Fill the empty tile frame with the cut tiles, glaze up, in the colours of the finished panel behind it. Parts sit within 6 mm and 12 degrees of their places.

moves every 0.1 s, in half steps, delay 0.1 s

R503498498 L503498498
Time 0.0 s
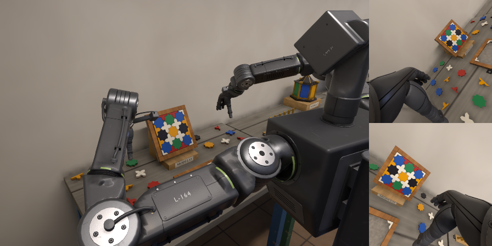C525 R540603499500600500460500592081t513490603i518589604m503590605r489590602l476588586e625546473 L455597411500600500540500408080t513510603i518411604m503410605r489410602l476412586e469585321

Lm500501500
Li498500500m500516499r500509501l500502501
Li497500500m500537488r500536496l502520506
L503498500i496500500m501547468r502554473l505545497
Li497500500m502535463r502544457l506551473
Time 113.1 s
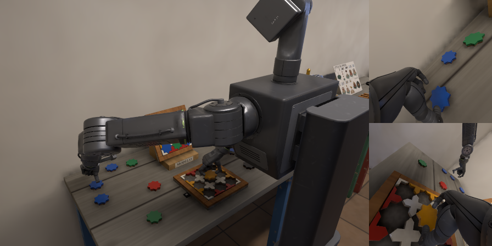C525 R525664469500600500403500476028t513512591i513567592m506538553r492536547l482535543e609605516 L403665465501600500555500417035t513493593i512428594m506463562r492466555l482467550e445578392

hold
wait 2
L504498499
R504500499 L507498500
R506500501
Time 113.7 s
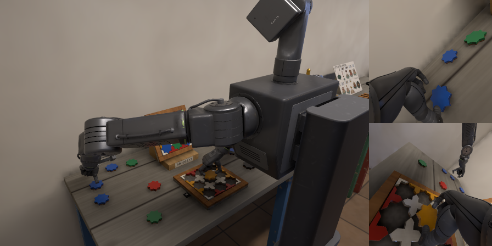C525 R525664469500600500403500476028t513512591i513567592m506538553r492536547l482535543e609605516 L403666465500600500555500417035t513493593i512428594m506463562r492466555l482467550e445578392

L507496500
hold
hold
hold
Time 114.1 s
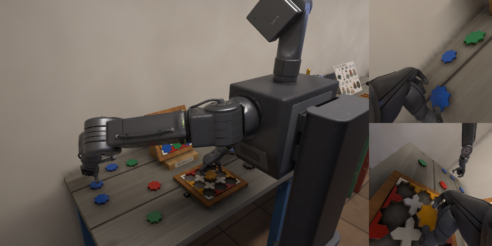C525 R525664470500600500403500476028t513512591i513567592m506538553r492536547l482535543e609605516 L403666465500600500555500417035t513493593i512428594m506463562r492466555l482467550e445578392

R500510500495496504500t498506498i502490497 L503514500
R500520500494492505500 L504528502
R501526502494492505500 L506538501
R501524502495496504500 L506536501
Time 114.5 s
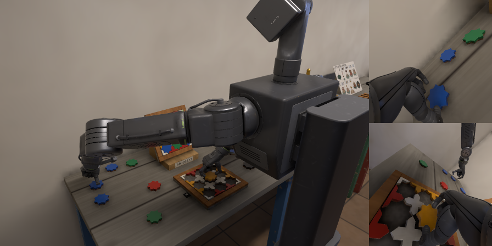C525 R525666470499600498404498473028t512512591i514567592m506538553r492536547l482535543e610605516 L403669465500600500555500417035t513493593i512428594m506463562r492466555l482467550e446579393

R503518500 L504526499
R502512499 L504518499
hold
hold
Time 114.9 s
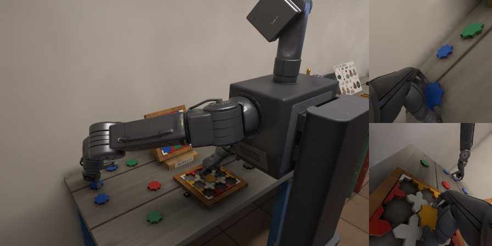C525 R525669470498600496404497472028t512512591i514567592m506538553r492536547l482535543e610606516 L404673465500600500555500417035t513493593i512428594m506463562r492466555l482467550e447583395

hold
L503498500
hold
Rt500506499
hold
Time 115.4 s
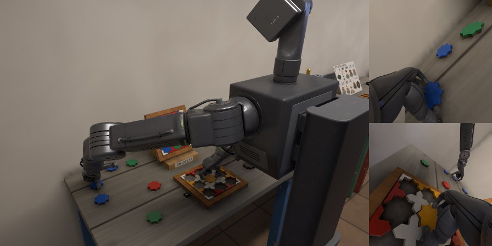C525 R525669470498600496404497472028t512512591i514567592m506538553r492536547l482535543e610606516 L404674465500600500555500417035t513493593i512428594m506463562r492466555l482467550e447583396

Rt500503500i500495499 Lt500494497i500505497
Rt500501500i500501500
R504500499t500499500i500502500 Lt500495498
Ri500503500 Li500499500
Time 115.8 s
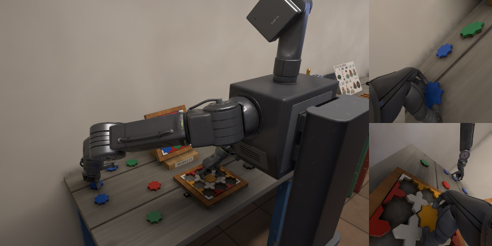C525 R525669470498600496404497472028t512512591i513566592m506538553r492536547l482535543e610606516 L403674465500600500555500417029t513489591i513431592m506463562r492466555l482467550e447583396

Rt499497501i500503501 Lt500497500i500502500m500500499
Rt500497501 Lt500496500i500504500m500500498r500500498l500500498
Lt500496499m500500497
Rt500497501i500501500 Lt501495499i501504499r500500497l500500498
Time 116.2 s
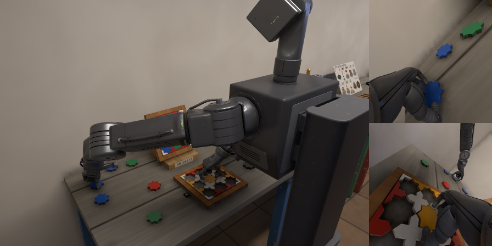C525 R525669470498600496404497472031t511511591i513570593m506538553r492536547l482535543e610606516 L404674465500600500555500417027t513487591i513432592m506463561r492466555l482467550e447583396

R503494500 L504490499t501494499i501505499m500500497l500500498
R503480500t500497501 L504478499i501506498r500500498
R506470508 L512464499t500493499m500500497r500500498l500500498
R508466521500506500500t501500500m500499503r500500501l500499502 L527454500501502502500t500492498i501507498r500500498
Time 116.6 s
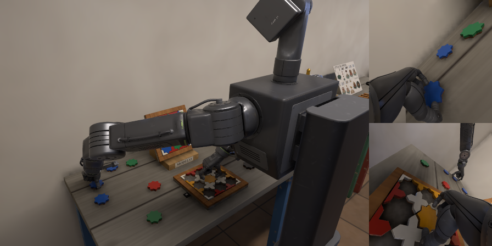C525 R525668470498600496404497472033t511508592i513571593m506538553r492536547l482535543e610606516 L404673465500600500555500417026t513487591i513432592m506463558r492466552l482467547e447583395

R518472544500512500500t501501499m500500505r500498505l501498503 L553450501500504500500m500500497r500500498l501499498
R525482571500520500500i499499499m500500505l500498505 L578450502500506500500
R528492596500528500500m500500505r500499503l500499502e553462511 L604458506500508500500i501508498m500500498r500500498l500499498
R531496616500532500500m500499504r500500502l500500501 L622474507500508500500
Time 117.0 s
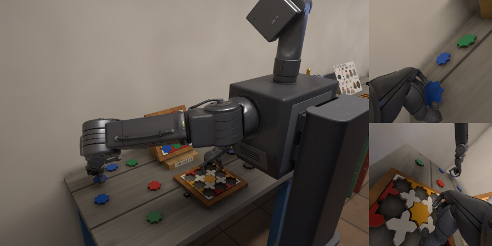C525 R527664476498600496403497478033t512509592i513570592m506538557r492534551l482533546e615602518 L410665465500600500554500416026t513486591i513432592m506463555r492466550l483466545e445578389

R526498627500536497500m500499504r500500502l501500501 L633488512500510500500
R521500633500538497500l501500503 L637496514500510500500m500499499r499499499l500499499
R514500637502538499500r500500502l501499502 L636498516500510500500
R506500637502538499500r500500502l500500502 L635500518502510499500
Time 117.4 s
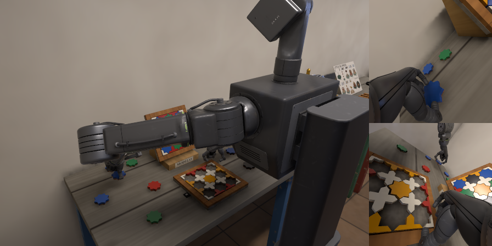C525 R532664499498600496400498501032t512509592i513570592m506537562r492534554l482533549e625594519 L434662467499600500549500413026t513486591i513432591m506463553r492465548l482465543e446579383

R499498637502536499500 L634500520502510499500
R492498635502536499500 L635500522502510499500r500499499
R484498633502538499500 L635500525500510500500
R477498634503538498500e459492512 L633500526500510500500e508528554
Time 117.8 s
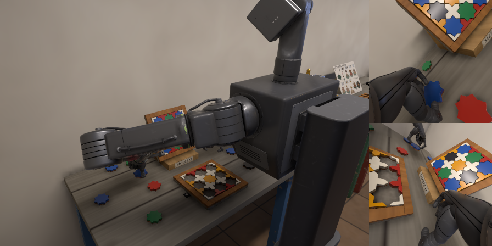C525 R532664520498600497402499519032t512509592i513570592m506537562r492534555l482533550e625592520 L454662470499600500545500410026t513486591i513432591m506462553r491465547l482465543e446583385

R470498631503538498500 L633498529500510500500e510528564
R462496630504538499500 L633500529499512498500e515532571
R456498626504538499500 L633500532499512498500e521538576
R451496626504538499500 L631498533500510500500e528538586
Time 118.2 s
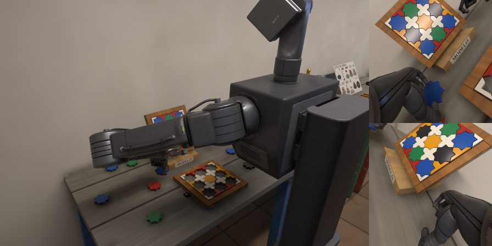C525 R527664543499600498408500540032t512509592i513570592m506537562r492534556l482533550e617591522 L476663475499600500539500408026t513486591i513432591m506462553r491464547l482465543e448588395

R448498618503536498500 L632498534502510499500e534532594
R447498606503532498500 L630498536502510499500e541528599
R453500584503528500500 L630500538500510500500e549530600
R463504562503520500500 L628500540500510500500e560534598
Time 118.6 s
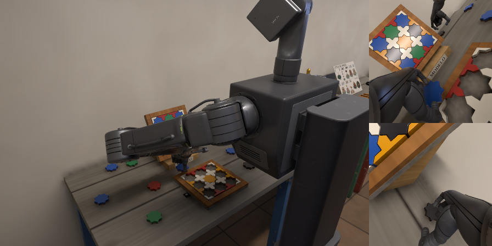C525 R519664564500600498419501558032t512509592i513570592m506537562r492534556l482533550e602592523 L498663481499600500534500406026t513486591i513432591m506462553r491464547l482465543e453594410

R476506538503514500500 L623498539500510500500e564532590
R487508519 L613498536500510497500e564528580
R493508508 L594500530502508499500e557522565
L571504522502506499500
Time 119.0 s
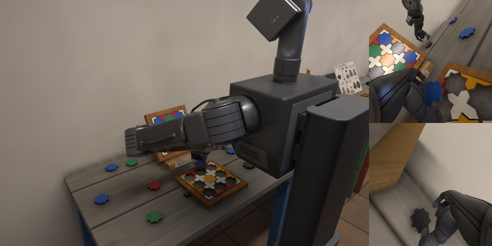C525 R514665573499600499425500566032t512509592i513570592m506537562r492534556l482533550e592594521 L519663488499600500528500404026t513486591i513432591m506462553r491464547l482465543e464600425

L545506514500504500500
L525508507
L511506502
L504504499
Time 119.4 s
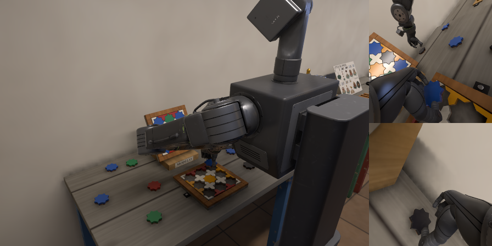C525 R513666573499600499425500566032t512509592i513570592m506537562r492534556l482533550e590594520 L528664491500600500525500403026t513486591i513432591m506462553r491464547l482465543e470602432

hold
hold
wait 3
R500496493 L496500495
hold
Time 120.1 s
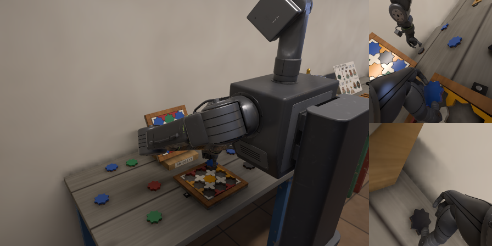C525 R513666573500600500425500566032t512509592i513570592m506537562r492534556l482533550e590594520 L529665492500600500525500403026t513486591i513432591m506462553r491464547l482465543e471603432

hold
R499496496
L499498498
hold
hold
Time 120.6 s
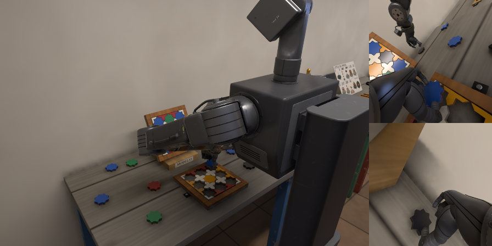C525 R513665573500600500425500566032t512509592i513570592m506537562r492534556l482533550e590594521 L529665491500600500525500403026t513486591i513432591m506462553r491464547l482465543e470603431

R500514497502502499500t500498502i500502503 L499508496503502498500
R499530496 L499518496505506494500
R499538496 L498522494505506494500
R499536496 L499522496
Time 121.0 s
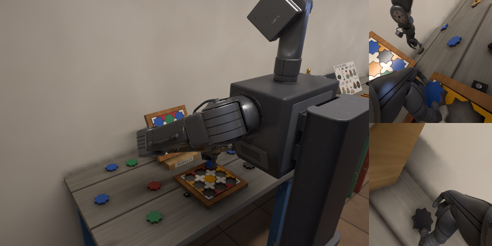C525 R513668573500600500426500567034t512507593i513572594m506537562r492534556l482533550e589595520 L528666491502600501524501403026t513486591i513432591m506462553r491464547l482465543e470603430

R499528496 L500516497
R500518497 L499512498
R500510497
hold
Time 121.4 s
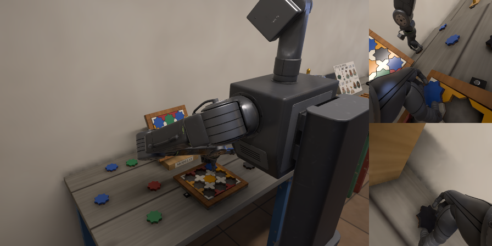C525 R513673573500600500426500567035t512507594i513572595m506537562r492534556l482533550e586598518 L528669491503600502523501403026t513486591i513432591m506462553r491464547l482465543e470605429

hold
hold
Rt500501499i500498497 Lt500495499i501506499
Rt501504497i501496497 Lt500498500i500502500
Ri501496497 Lt500501500i500499500
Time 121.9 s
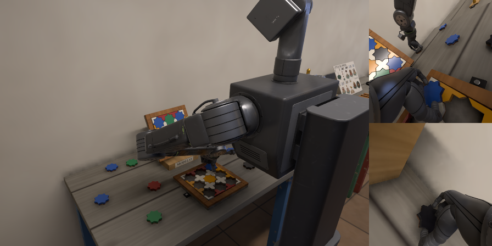C525 R513674573500600500426500567034t512507593i513571594m506537562r492534556l482533550e585599517 L528670491503600502523501403026t513486591i513432592m506462553r491464547l482465543e470605428

Rt500505498i500496499 Lt500501500i500498500
Rt500504499i500495500 Lt500502500i500497501
Rt500502500i500498500 Lt500504501i500499501m500501504r500502502l500501501
Rt500504499i500496499m500500498r500500498l500500498 Lm500500505r500502505l500502505
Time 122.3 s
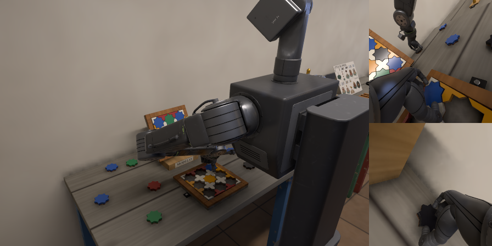C525 R513674573500600500426500567028t513511591i513567591m506537562r492534556l482533550e585599517 L528670491503600502523501403028t513487591i513430592m506462553r491464547l482465543e470605428

Rm500500497 Li500501500m500500505r500501504l500501503
R502496496t500505499i501495499r500500497 L500496497t500502500m500500505r500500503l500501502
R502484496t500505499i501493498m500500497l501500498 L500486497r500500502l500500501
R502470493t500506499m500500497r500500498 L499474496t499501500l500500502
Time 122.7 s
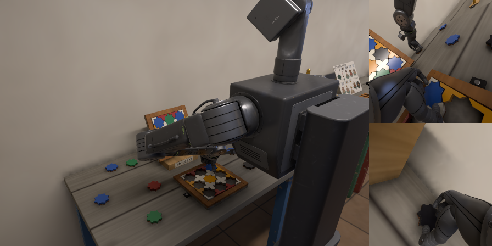C525 R513674573500600500426500567027t513512591i513567591m506537560r492534553l482533548e585599517 L528669491503600502523501403031t513491592i513430592m506463559r492466551l482467546e470605428

R507456482500496500500i501492498r500500498l501501498 L489466488r500500502e479478495
R517448465500490500500t500507499i501491498m500500497r500500498l500500498 L473466477m500500501e468472484
R531448440500482500500 L450476462r500500502l501500501e454472462
R542452415500474500500m500500497r500500498l500500498 L429488448l501500501e444472437
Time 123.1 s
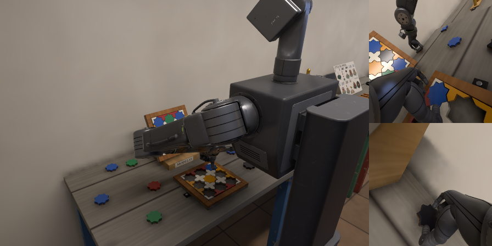C525 R514668571500600500424500565027t513512591i513567591m506537557r492534551l483533546e591596520 L526665490503600502523502403032t513491591i513430592m506463561r492466554l481467548e467603428

R551468390500466500500 L409496438e436468416
R555482375499462498500 L396498433r500500501l500500501e435462401
R554494368497460500500i501492498m500501499r500501498l500501499 L384500434498498501500e440458395
R552498365497458500500 L379500440e446452393
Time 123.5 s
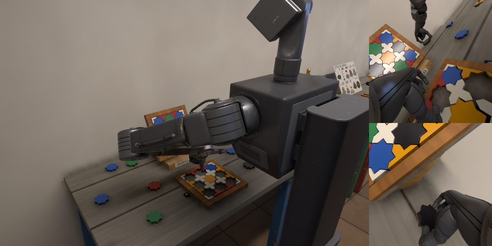C525 R521662555500600501414499552027t513512591i513567591m506537554r492534549l482533544e609592523 L513663481503600502523502403032t512491591i513430592m506463562r492466555l482467549e457597415

R550500362497458500500 L375500448e457450398
R546500360497458500500 L372500458498498501500e466450406
R543500359497458500500r499501499l500501499 L370498472e475450422
R537500358497458500500 L368500486e482454439
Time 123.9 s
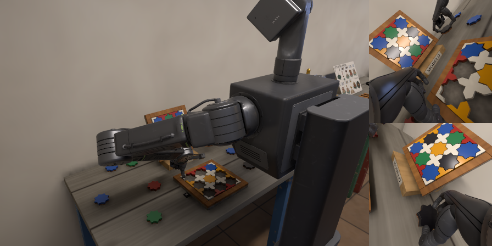C525 R529662533500600501405500530028t513512591i513567591m506538553r492535548l482534544e621591521 L492664472503600502523501403032t512491591i513430592m506463562r492466556l482467550e449589397

R533500359499460498500 L368500503e487458462
R527502358499460498500 L370498519500498503500e490460490
R525502358499458498500 L374498538
R520500359497458500500 L381498555500498503500
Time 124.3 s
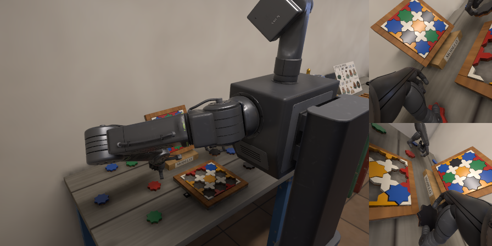C525 R535662510500600501400500508028t513512591i513567591m506538553r491535547l482535543e627591520 L469664472502600501524501403032t512491591i513430592m506463562r492466556l482467550e446582389

R514500368498462501500e485518496 L391498571
R511502380498466501500 L398496585498498501500
R507504408498474501500 L407496596500498503500
R505506432497480500500 L415494604e526498610
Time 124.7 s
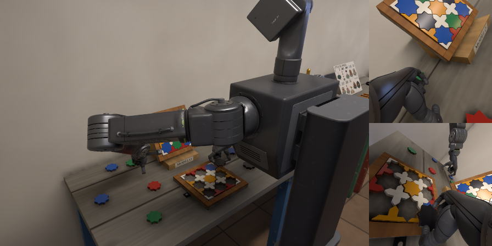C525 R537662486500600501401500483028t513512591i513567591m506538553r491535547l482535543e625595519 L448664484502600500525500403032t512491591i513430592m506463562r492466556l482467550e447576404

R503508460499488498500 L429494602501498504500e533516600
R503508478 L444496593e537532587
L463500574e537536570
L476508552
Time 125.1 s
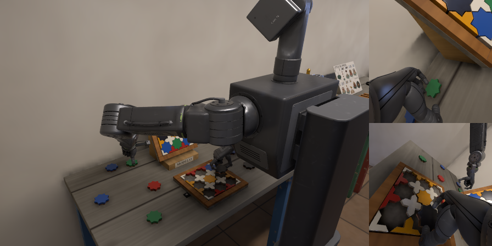C525 R538663479500600501403500477028t513512591i513567591m506538553r491535547l482535543e623597518 L437664500501600500525500403032t512491591i513430592m506463562r492466556l482467550e451577416

R500500497 L488510531
R500500497 L496512515
L501508504
hold
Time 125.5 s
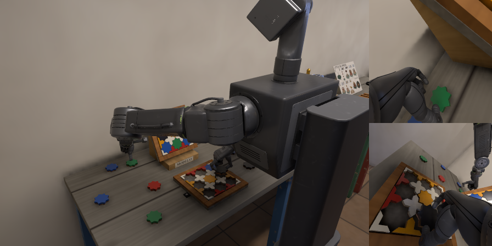C525 R538664479500600500403500476028t513512591i513567591m506538553r491535547l482535543e623598518 L433665507500600500526500403032t512491591i513430592m506463562r492466556l482467550e455583422

hold
hold
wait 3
R502500499 L506498498
hold
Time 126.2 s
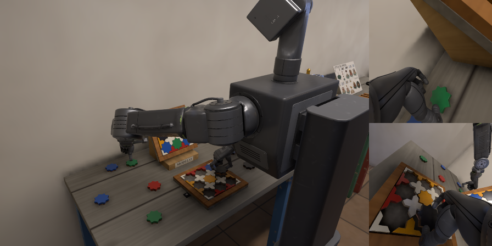C525 R538664479500600500403500476028t513512591i513567591m506538553r491535547l482535543e623598518 L433666507500600500526500403032t512491591i513430592m506463562r492466556l482467550e455583423

hold
hold
hold
R501510502498496504500 L502514496500498500500t500502502i499498502
R500520503498492507500 L504530495
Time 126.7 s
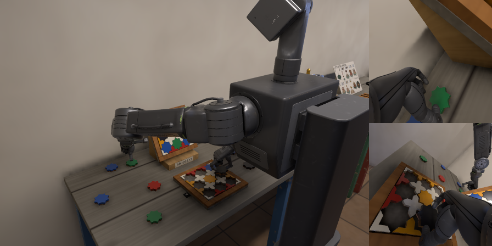C525 R538664479500600500403500476028t513512591i513567591m506538553r491535547l482535543e623598518 L433666507500600500526500403032t512491591i513430592m506463562r492466556l482467550e455583423

R500526503498492507500 L504538495i500498501
R501524502 L505534496
R500520500 L505528496
R502512499 L503520498
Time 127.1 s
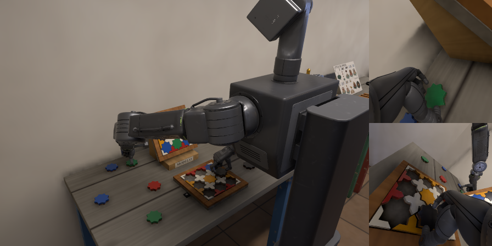C525 R537668479497600499404497473028t513512591i513567591m506538553r491535547l482535543e623599517 L434672507501600500526500404035t512493593i513428594m506463562r492466556l482467550e458588424

R502506499
R500502497
hold
hold
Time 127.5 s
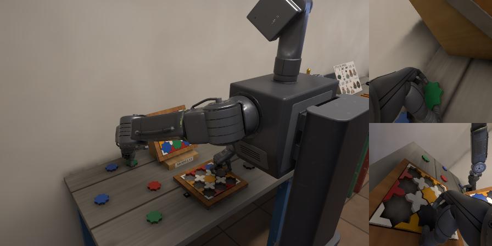C525 R537670479497600499404497472028t513512591i513567591m506538553r491535547l482535543e623599517 L434674507500600500526500404035t512493593i513428594m506463562r492466556l482467550e459590424

hold
R502500499t501505499i501495499 Lt500499498i500504497
Rt500502500i500498500 Lt500496497i500505497
Rt500499500i500501500 Lt500494497i500505498
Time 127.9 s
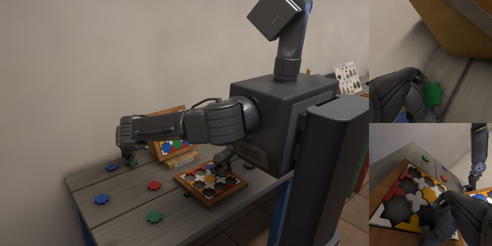C525 R537670479497600499404497472028t513512591i513567591m506538553r491535547l482535543e623599517 L434674507500600500526500404034t512493593i513429593m506463562r492466556l482467550e459590424

Rt499498500i500502500 Lt501495499i501504500
Rt499497501i500503500 Lt500501500i500501500
Rt500497501 Lt500499500i500504499r500500499
Rt500497501 Lt500497500i500504499m500500497r500500498l501500498
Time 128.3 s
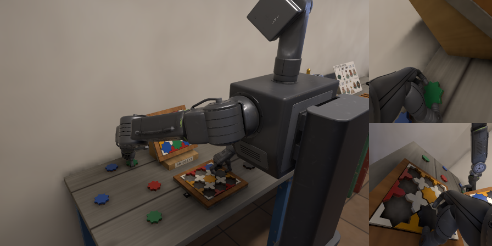C525 R537670479497600499404497473030t512511591i513569592m506538553r491535547l482535543e623599517 L434674507500600500526500404029t513489591i513432592m506463562r492466556l482467550e459590424

Lt501494499i501506499r500500497
R502498499t501497501 L503496498
R502486499 L503484498m500500497r500500498l500500498
R501474502 L504470495t500494499i501507499r500500498
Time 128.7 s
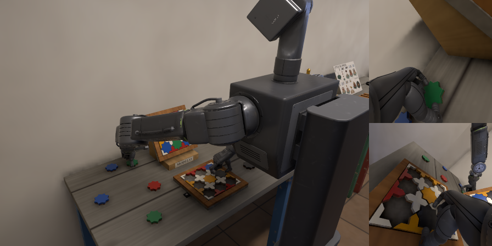C525 R537669479497600499404497472032t512509591i513570592m506538553r491535547l482535543e623599517 L434674507500600500526500404027t513488591i513433591m506463559r492466553l482467548e459590424

R508466514500502500500m500500502r500500501l500500501 L511454484t499494499m500500497r500500498l500500498
R514468532500504497500t500501499m500499505r500499503l500499503 L522448466t499493499i501508498m500500497r500500498l500500498
R524478557501508492500m500499506r500498506l501497504 L541448440e455438439
R532488581503510488500m500499506r500499505l500499503 L558454420i501509498m500500498r500499498l500499498
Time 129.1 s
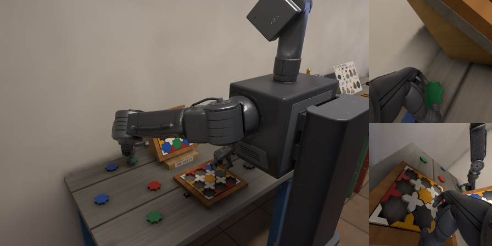C525 R538665482497600499404497473034t513507592i513570592m506537555r491535548l481535544e625596518 L435668505500600500526500404027t513488591i513433592m506463556r492467551l482467545e455583421

R539492600504514485500 L577468406
R543494612504514485500m499500503r500501503l500500501 L591482401
R546496620503516488500r500500502l501500501e531448505 L602492405m500499499r500499498l500499499
R548498623501516494500r500500502l501500501e533452501 L610496414
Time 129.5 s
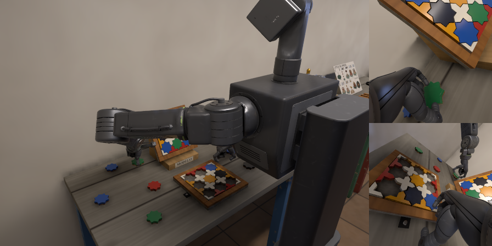C525 R544663497505600500402505480032t513508591i513570592m505536561r491534553l481534547e630587520 L446663491500600500527500404027t513488591i513434592m506463554r492466549l482466544e447578405

R551500626501518502500l500500501 L619496425e497520445
R551500624502518509500l500500501 L625498438e501520467
R550500615501516512500l500500501 L632498453e506528491
R542502601501514512500 L637500466
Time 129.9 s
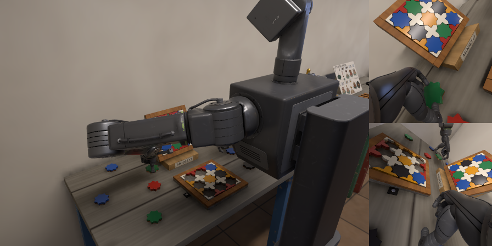C525 R553663518506600500401506490032t513508591i513570592m505536562r491534555l482533548e637580519 L465662478500600500527501404028t513488591i513434592m506462553r492465547l482465543e446581394

R532506578502510509500l501500501 L640500484
R522508553501508504500 L639500500
R513510531 L638500515e532548583
R508510514501502502500 L633498526e539538603
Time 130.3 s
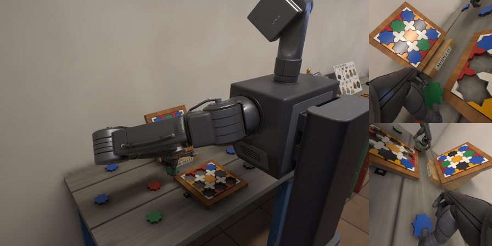C525 R559665534500600500400500497032t513508591i513570592m505536562r491534555l482533549e640579518 L491662474500600500527500404028t513488591i513434592m506462553r492465547l482465543e450591401

R504506505 L624498533500502500500e545532606
L606500533e547530594
R500498497500500500500 L580502528
L555504521
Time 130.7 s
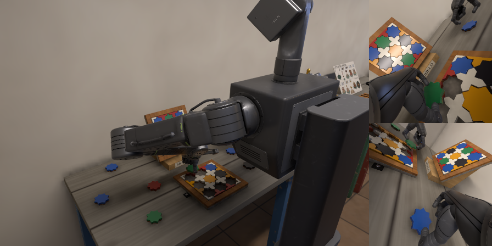C525 R560666535500600500400500497032t513508591i513570592m505536562r491534555l482533549e640580517 L509662479500600500526500403028t513488591i513434592m506462553r492465547l482465543e456595414

L533506511
L516508505
hold
L502502499
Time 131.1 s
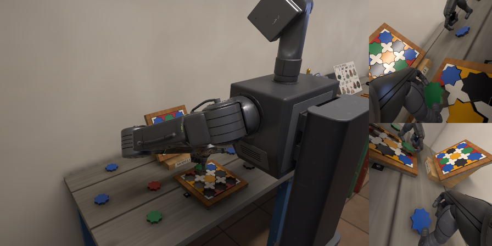C525 R560666535500600500400500497032t513508591i513570592m505536562r491534555l482533549e640580517 L516664482500600500526500403028t513488591i513434592m506462553r492465547l482465543e460598421

hold
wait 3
L498500497
R498498497 L496500498
hold
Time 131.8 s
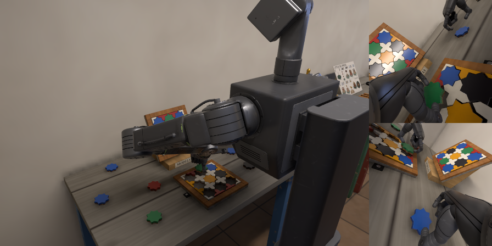C525 R560666535500600500400500497032t513508591i513570592m505536562r491534555l482533549e640580517 L516664482500600500526500403028t513488591i513434592m506462553r492465547l482465543e460599421

hold
hold
R499500496i500501501
R499514496t500498502i500502502 L498508497503500498500
R498528494i500502502 L498518497506502495500
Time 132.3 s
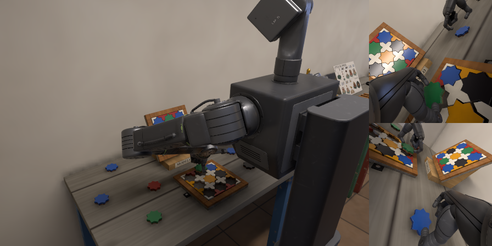C525 R559666535500600500400500497032t513508591i513570592m505536562r491534555l482533549e640580518 L516664482500600500526500403028t513488591i513434592m506462553r492465547l482465543e460599420

R498536497 L496526495508502494500
R498534497 L499524496
R499526496 L499520496503502498500
R500518497 L500512497
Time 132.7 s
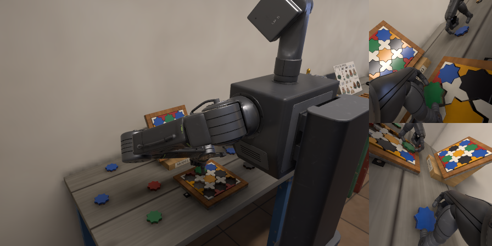C525 R559671535500600500400500497035t513506593i513572594m505536562r491534555l482533549e638583518 L516668482503600503525502403028t513488591i513434592m506462553r492465547l482465543e460601418

R500510497 L500508497
L500502497
hold
hold
